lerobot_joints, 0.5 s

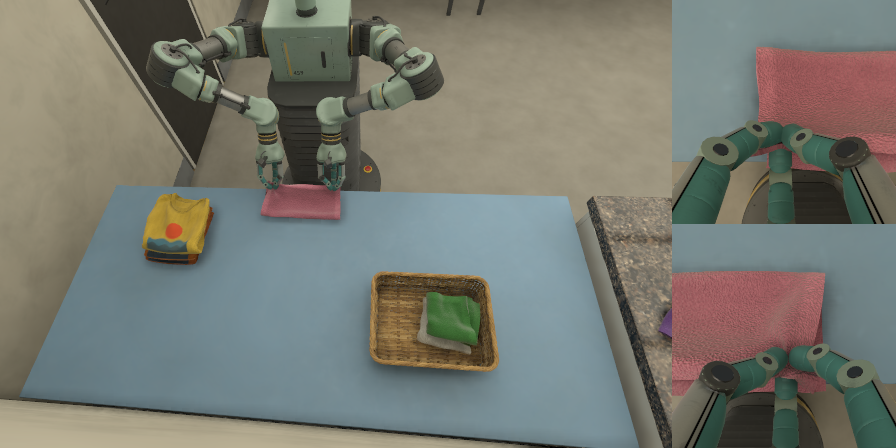R joints 117 21 -130 129 -138 71 36, 477 -103 868, 47 0 -88, -45 -86 -24, 4, tips 0 -6 148, 9 8 148, -10 8 148. L joints 111 24 -121 128 -142 81 28, 478 96 871, 47 -1 -88, 44 -86 25, 0, tips 0 5 147, 7 -4 148, -6 -7 147. Torso joints 281. Base. Camera 1166 228 1835, -49 -10 -87, -8 99 -7
{"right_j1.pos": 117.1, "right_j2.pos": 21.0, "right_j3.pos": -129.9, "right_j4.pos": 128.6, "right_j5.pos": -138.2, "right_j6.pos": 70.9, "right_j7.pos": 36.3, "right_grip.pos": 3, "right_thumb_x.pos": 0.0, "right_thumb_y.pos": -5.7, "right_thumb_z.pos": 147.8, "right_index_x.pos": 9.2, "right_index_y.pos": 7.9, "right_index_z.pos": 147.7, "right_middle_x.pos": -9.7, "right_middle_y.pos": 7.7, "right_middle_z.pos": 147.9, "left_j1.pos": 110.5, "left_j2.pos": 24.5, "left_j3.pos": -120.6, "left_j4.pos": 128.2, "left_j5.pos": -141.6, "left_j6.pos": 81.4, "left_j7.pos": 28.2, "left_grip.pos": 0, "left_thumb_x.pos": 0.0, "left_thumb_y.pos": 5.4, "left_thumb_z.pos": 147.1, "left_index_x.pos": 7.2, "left_index_y.pos": -4.4, "left_index_z.pos": 148.2, "left_middle_x.pos": -6.5, "left_middle_y.pos": -7.2, "left_middle_z.pos": 147.5, "t1.pos": 281.2, "forward.pos": 0.0, "left.pos": 0.0, "turn_left.pos": 0.0}

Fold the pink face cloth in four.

{"right_j1.pos": 112.2, "right_j2.pos": 18.6, "right_j3.pos": -132.8, "right_j4.pos": 132.9, "right_j5.pos": -152.9, "right_j6.pos": 77.6, "right_j7.pos": 45.3, "right_grip.pos": 34, "right_thumb_x.pos": 0.0, "right_thumb_y.pos": 29.0, "right_thumb_z.pos": 121.4, "right_index_x.pos": -29.8, "right_index_y.pos": -17.9, "right_index_z.pos": 108.2, "right_middle_x.pos": 28.4, "right_middle_y.pos": -15.9, "right_middle_z.pos": 109.3, "left_j1.pos": 106.0, "left_j2.pos": 22.2, "left_j3.pos": -124.7, "left_j4.pos": 131.8, "left_j5.pos": -155.3, "left_j6.pos": 85.8, "left_j7.pos": 36.4, "left_grip.pos": 35, "left_thumb_x.pos": 0.0, "left_thumb_y.pos": -27.3, "left_thumb_z.pos": 121.6, "left_index_x.pos": -30.7, "left_index_y.pos": 18.3, "left_index_z.pos": 107.5, "left_middle_x.pos": 30.7, "left_middle_y.pos": 17.2, "left_middle_z.pos": 108.4, "t1.pos": 281.2, "forward.pos": 0.2, "left.pos": 0.0, "turn_left.pos": 0.0}
